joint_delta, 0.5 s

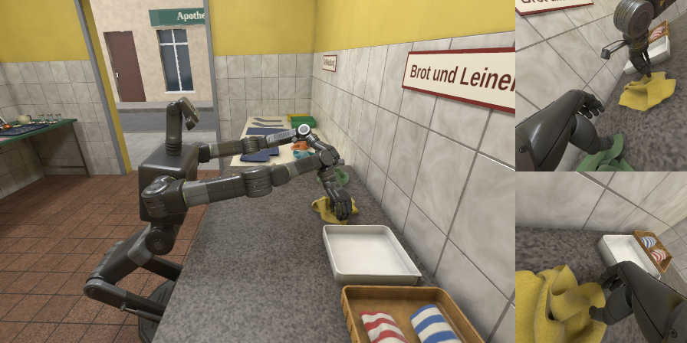R joints 109 0 -103 37 -111 93 -85, 713 -126 33, 0 0 -100, 51 -86 0, 45, tips 15 17 125, 21 76 126, 4 77 126, -12 77 121, -28 79 109. L joints 96 27 -58 43 109 -62 -49, 742 159 111, 24 -35 -91, -51 75 -43, 50, tips 15 -14 125, 21 -80 126, 4 -79 126, -13 -80 121, -28 -82 109. Torso joints 171. Base. Camera 381 -968 604, 1 91 -41, 100 -3 -3

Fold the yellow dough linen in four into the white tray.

R489500497502497492508499t500501500i500500499m500500500r500500500l500499500 L500500500499500500500501t500500500i500500500m500500500r500500500l500500500 B500500500
